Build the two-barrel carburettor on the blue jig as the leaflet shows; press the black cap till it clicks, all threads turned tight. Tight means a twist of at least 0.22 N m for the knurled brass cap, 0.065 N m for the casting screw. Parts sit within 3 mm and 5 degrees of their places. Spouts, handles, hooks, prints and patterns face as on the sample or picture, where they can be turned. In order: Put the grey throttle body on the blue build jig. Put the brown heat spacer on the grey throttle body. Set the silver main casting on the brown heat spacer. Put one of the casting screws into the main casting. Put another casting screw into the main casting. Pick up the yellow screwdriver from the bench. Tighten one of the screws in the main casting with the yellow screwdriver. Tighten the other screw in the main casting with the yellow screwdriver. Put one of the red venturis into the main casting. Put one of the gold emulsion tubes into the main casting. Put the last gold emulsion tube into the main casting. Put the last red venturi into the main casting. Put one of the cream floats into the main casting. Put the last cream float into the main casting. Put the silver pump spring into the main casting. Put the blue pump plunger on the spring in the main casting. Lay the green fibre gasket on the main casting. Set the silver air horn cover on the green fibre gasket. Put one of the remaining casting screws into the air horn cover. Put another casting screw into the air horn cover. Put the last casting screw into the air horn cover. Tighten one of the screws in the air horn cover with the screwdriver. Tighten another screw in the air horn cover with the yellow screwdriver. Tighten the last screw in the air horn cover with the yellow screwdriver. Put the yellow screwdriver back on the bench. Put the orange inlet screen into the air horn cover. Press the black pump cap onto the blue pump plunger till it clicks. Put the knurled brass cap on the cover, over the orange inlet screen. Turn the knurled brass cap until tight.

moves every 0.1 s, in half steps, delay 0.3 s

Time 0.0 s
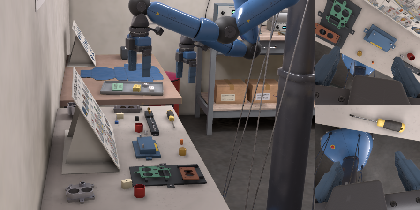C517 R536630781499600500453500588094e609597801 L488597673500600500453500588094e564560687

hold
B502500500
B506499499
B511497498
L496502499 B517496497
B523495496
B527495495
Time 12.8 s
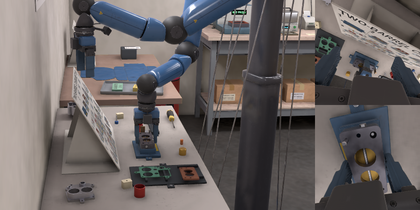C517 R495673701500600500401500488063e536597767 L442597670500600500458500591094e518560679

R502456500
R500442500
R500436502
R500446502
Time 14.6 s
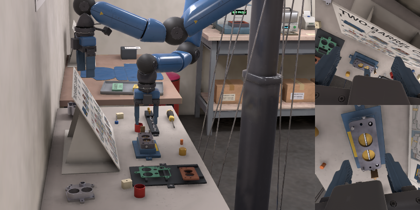C517 R494653704500600500401500488060e539598773 L445600668499600500455500589094e523566679

R498494536 L595564470501462506500
R499496522 L595566468501460504500
R499498514 L593568468501460504500
R498500510 L595566470503458503500
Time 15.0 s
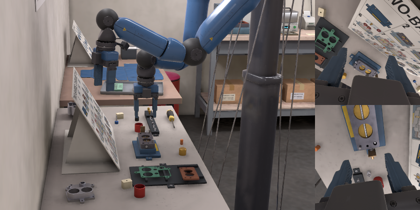C517 R493651718500600499401500488060e543599781 L464612663493600497436498577071e544584678

R499498506 L594564472504456501500
R501498504 L597564470504456501500
L597564470504458501500
R500500500 L596566472504458499500
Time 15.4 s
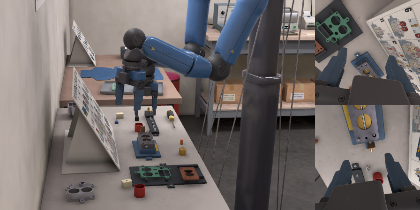C517 R493651720500600499401500488060e544600782 L484627656491600497415494552071e565595680

L596566472503460497500
L597566470503462495500
L595564470505464495500
L586556474503468495500
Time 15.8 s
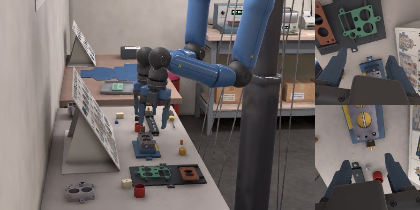C517 R493651721500600499401500488060e544600782 L506641649492600497403493522071e584599684

L574548480502474492500
L554536486501484494500
L535524489501490496500
L522514495501494496500
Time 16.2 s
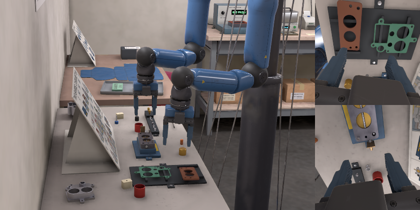C517 R493651721500600499401500488060e544600782 L526655643496600499400496496071e595600689

L513508497
L509504498500498498500
L506502499
L502502498
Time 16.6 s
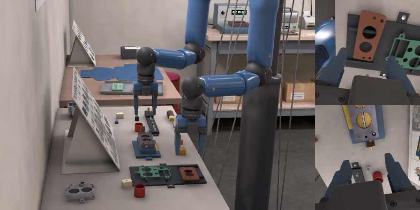C517 R493651721500600499401500488060e544600782 L533660641499600500401499488071e597600691

hold
hold
hold
L498520500494502499500
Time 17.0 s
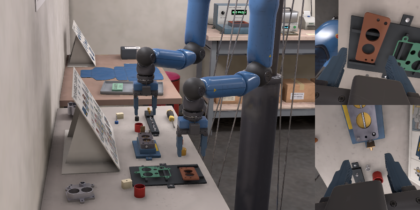C517 R493651721500600499401500488060e544600782 L534660641500600500401500488071e597600691

L496542499490506500500
L495560497486508499500
L493566494482508498500
L495552495
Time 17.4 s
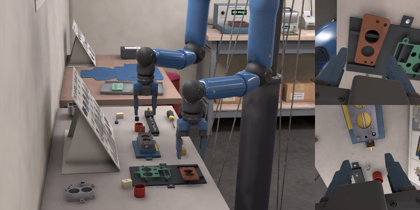C517 R493651721500600499401500488060e544600782 L534664641501600497401500489071e597600691

L498530498496502499500
L500514498
hold
hold
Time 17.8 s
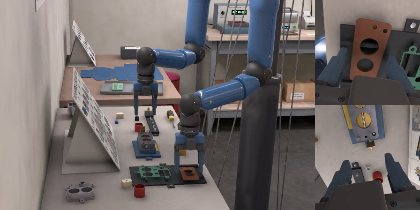C517 R493651721500600499401500488060e544600782 L533676640502599488400501494071e596600690

L500498500500500500460
L500498500500500500460
L500500500500500500460
hold
L500500500500500500460
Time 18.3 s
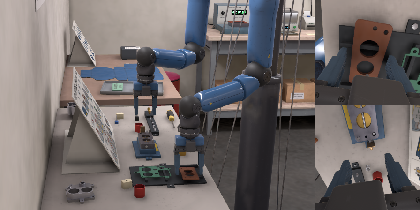C517 R493651721500600499401500488060e544600782 L533677640502599488400501494071e596600690

L500500500500500500490
L500500500500500500490
L500500500500500500490
hold
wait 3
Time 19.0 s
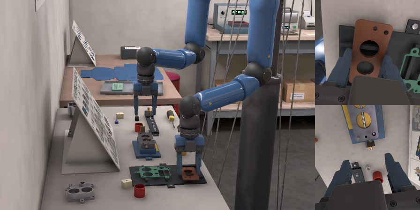C517 R493651721500600499401500488060e544600782 L533677640502599488400501494053e596600690

hold
R494500525 L500490500
R485500556 L499478504500504500500
R478500587 L496462520501530496500
R474498605 L491450539503560495500
R476500605 L485456558506582491500
R479500592 L482470570505594489500
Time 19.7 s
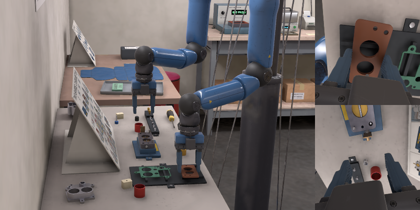C517 R490651732500600499401500488060e548600787 L532672641502599488400502503053e597600691

R485500568 L482482572504600491500
R488500544 L480488569506600491500
R492500527 L481490567508600492500
R495500515 L481490565508600494500
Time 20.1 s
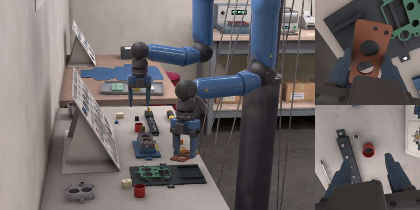C517 R486651752500600499401500488060e555599790 L529665656501599490425508566053e602599692

R498500510 L482492564506600493500
R498500508 L481492565505600495500
L483490568505600495500
L483488568505600495500
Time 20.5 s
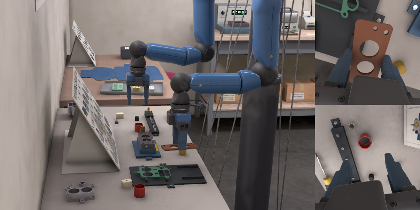C517 R484651756500600499401500488060e557599790 L524663670501600494493507600053e602599690

L481488567505600497500
L480490569505600497500
L480490569504592499500
L483490566506580499500
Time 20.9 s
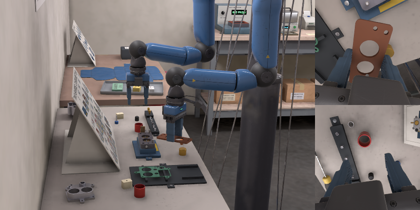C517 R484651756500600500401500488060e557599790 L521661683501600496557503582053e601599689

L489492551504558499500
L490494535502538500500
L493496523502524500500
L497498516502514500500
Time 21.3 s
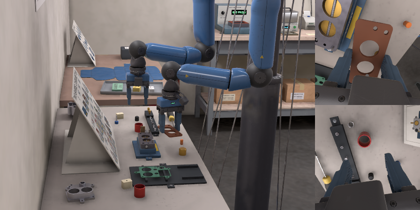C517 R484651756500600500401500488060e557599790 L517659699500600499596500527053e596600688

L498498510500508500500
L499498506500506500500
hold
hold
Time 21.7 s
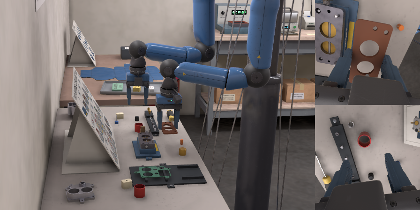C517 R484651756500600500401500488060e557599790 L516658703500600500599500514053e594600688

hold
L478498497
L452500493
L428504490
L414508489
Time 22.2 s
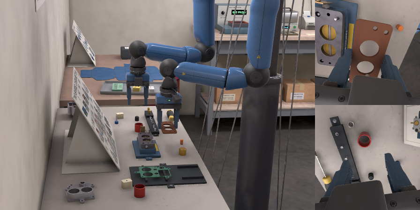C517 R484651756500600500401500488060e557599790 L516658703500600500599500513053e594600688

L428516490
L452524493
R502498500 L479526495
L496522499
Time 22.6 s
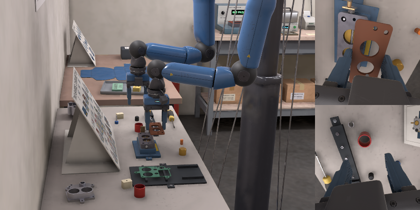C517 R484651756500600500401500488060e557599790 L499660701500600500599500513053e577598690

L502512500
hold
hold
hold
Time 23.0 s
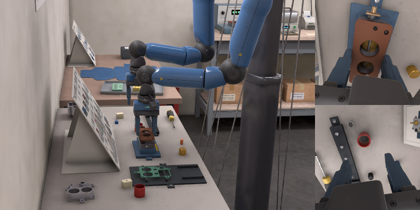C517 R484651756500600500401500488060e557599790 L495665700500600500599500513053e574597691

L500504500
L500510500
L500512500
L500510500
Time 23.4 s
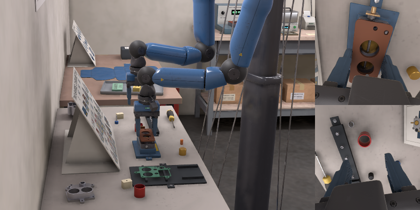C517 R484651756500600500401500488060e557599790 L495665700500600500599500513053e574598691

L500506500
hold
hold
L502502500500500500510
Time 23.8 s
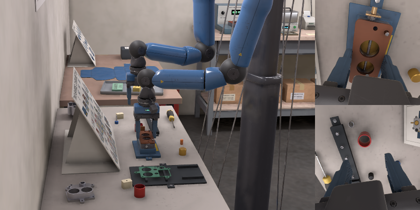C517 R484651756500600500401500488060e557599790 L495668700500600500599500513053e573597691

L502502500500502500507
hold
L500502500500500500500
hold
hold
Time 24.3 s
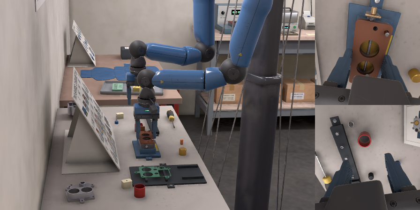C517 R484651756500600500401500488060e557599790 L495668700500600500599500512054e573597691

L500488500
L502468500
L502454500
L500446500
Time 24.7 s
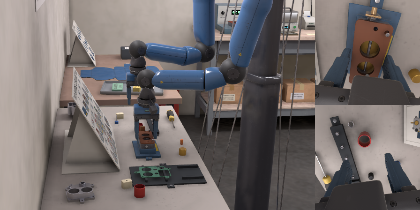C517 R484651756500600500401500488060e557599790 L495668700500600500599500512060e573597691

L500448500
L500462500
L500476500
L500482500
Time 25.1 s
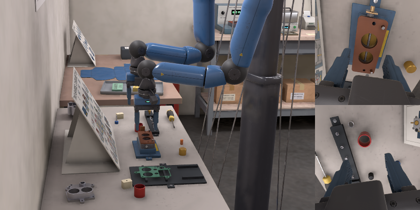C517 R484651756500600500401500488060e557599790 L495656700500600500599500512060e574598691

L500488500
L500494500
L500496500
hold
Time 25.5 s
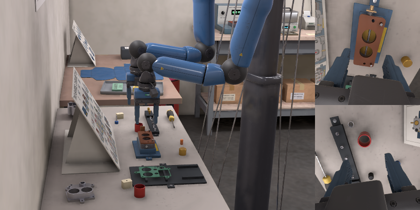C517 R484651756500600500401500488060e557599790 L495652700500600500599500512060e574598691

hold
hold
R480500516500510500469
R455502535500524500500
R430502554500540500500
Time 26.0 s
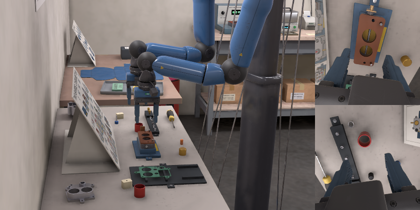C517 R484651756500600500401500488060e557599790 L495652700500600500599500512060e574598691

R413504567500554500500
R406504573502566500500
R405502575502572500500
R405502575502576500500
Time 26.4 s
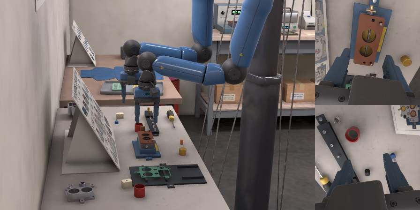C517 R473651765500600499401500510041e548600786 L495652700500600500599500512060e574598691

R405502575502576500500
R403502575502574500500
R406502573502570500500
R413502567502560502500
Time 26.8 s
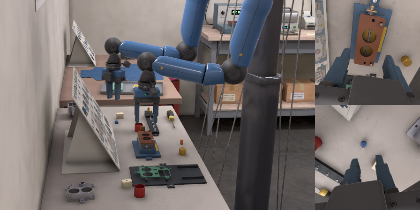C517 R452652782500600499421501561029e529598786 L495652700500600500599500512060e574598691

R428502558500548502500
R448500542500534500500
R465500527502520500500
R480500516502510502500
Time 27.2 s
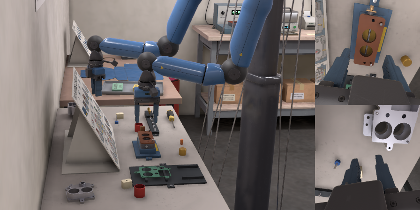C517 R433653797500600500459500591029e510592790 L495652700500600500599500512060e574598691

R488498510500506502500
R492498506500504500500
R495500503
R498500502
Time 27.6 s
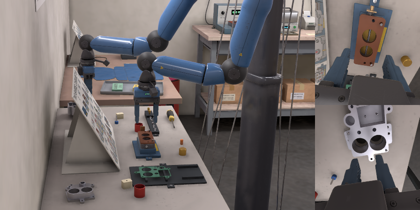C517 R426653803500600500472500596029e505589792 L495652700500600500599500512060e574598691

hold
hold
hold
R498518498
